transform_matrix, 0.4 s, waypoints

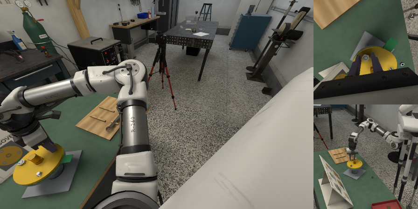R 671 158 131, 0 0 -100, -97 -26 0, 30. Base. Camera 237 -49 575, 59 -43 -68, -59 -81 0
matrix: 0.262 -0.965 0.002 0.671 -0.965 -0.262 -0.002 0.158 0.003 -0.001 -1.000 0.131; gripper: 0.030
base: 0.000 0.000 0.000

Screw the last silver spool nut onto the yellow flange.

matrix: 0.256 -0.967 -0.002 0.670 -0.967 -0.256 0.000 0.159 -0.001 0.002 -1.000 0.144; gripper: 0.032
